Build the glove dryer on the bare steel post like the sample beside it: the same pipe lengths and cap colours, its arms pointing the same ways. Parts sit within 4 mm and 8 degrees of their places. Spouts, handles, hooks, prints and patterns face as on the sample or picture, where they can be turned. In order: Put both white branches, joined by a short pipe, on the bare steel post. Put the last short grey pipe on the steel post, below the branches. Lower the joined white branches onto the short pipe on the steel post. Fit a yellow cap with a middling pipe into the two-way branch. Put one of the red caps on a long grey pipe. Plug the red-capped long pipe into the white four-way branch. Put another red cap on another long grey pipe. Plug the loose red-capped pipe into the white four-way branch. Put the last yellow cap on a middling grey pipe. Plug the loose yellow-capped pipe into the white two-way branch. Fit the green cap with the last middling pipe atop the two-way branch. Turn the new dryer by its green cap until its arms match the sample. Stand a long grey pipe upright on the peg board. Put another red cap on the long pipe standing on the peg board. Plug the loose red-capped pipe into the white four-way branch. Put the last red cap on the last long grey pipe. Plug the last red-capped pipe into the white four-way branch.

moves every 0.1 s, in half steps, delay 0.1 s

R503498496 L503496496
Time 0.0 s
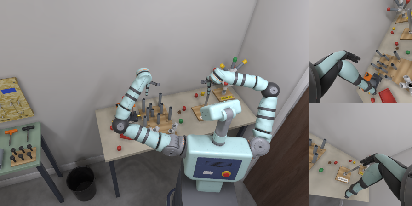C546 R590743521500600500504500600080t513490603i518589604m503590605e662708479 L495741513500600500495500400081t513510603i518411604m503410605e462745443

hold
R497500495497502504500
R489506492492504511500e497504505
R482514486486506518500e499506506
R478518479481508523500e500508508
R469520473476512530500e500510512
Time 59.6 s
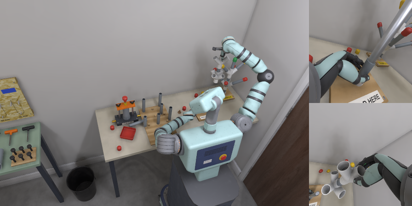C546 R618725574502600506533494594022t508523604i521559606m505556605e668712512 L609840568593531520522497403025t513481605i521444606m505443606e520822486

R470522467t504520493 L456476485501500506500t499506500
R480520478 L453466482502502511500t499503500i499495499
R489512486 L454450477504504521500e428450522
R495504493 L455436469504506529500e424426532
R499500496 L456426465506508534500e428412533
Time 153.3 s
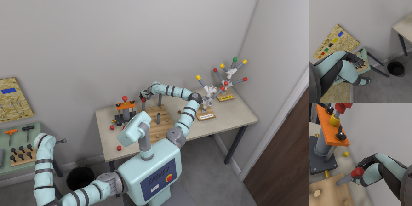C546 R488818565496600499424497565021t514522604i521556605m504557605e575768519 L372765418500600500562500422040t512487605i520434606m505435605e403748333

Rt500499500i499500500m499500500
Ri500501500m499501500
Rt500499500i500502500m500502500
Rt500499500i500502500m500503500
R502498498t500495500i500505500m500505500
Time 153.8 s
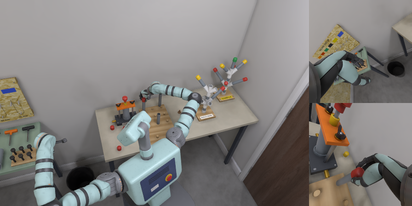C546 R488819565496600499424498565026t514520605i521558606m503558605e575768519 L372765418500600500562500422040t512487605i520434606m505435605e404748333

Rt499491499i499508499m501509500
Rt499493500i499506500m502507500
Rt499497500m502503500
hold
hold
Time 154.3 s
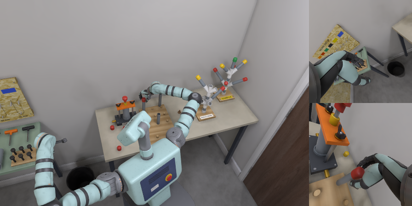C546 R489819565496600499424498565041t513512605i520566606m505567605e575768519 L372765418500600500562500422040t512487605i520434606m505435605e404748333

R500496498501500496500
R500494498502500492500
R498492498501500494500
R498490498501500496500t500503500i500497500m500497500
R500490498t500505500m500498500
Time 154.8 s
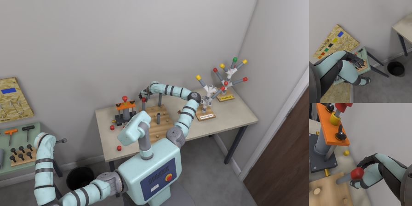C546 R488818565500600499424501565040t513513605i520566606m505566605e574768520 L372765418500600500562500422040t512487605i520434606m505435605e404748333

Rt500511498i499494499m500496499
R502496498t500503500i500498500m500499500
Rt500501500i500497500m500498500
Rt500502500i500496500m500493500
Rt500503500i500495500m500489500
